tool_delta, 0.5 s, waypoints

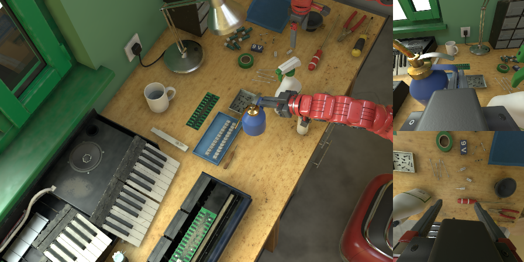R 199 1347 1115, 0 100 0, 52 0 85, 80. L 36 1343 850, -81 40 42, 46 0 89, 3. Camera 1527, -11 87 48, 99 12 0

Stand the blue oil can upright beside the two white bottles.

R499500500500500500500 L448508500455500519497
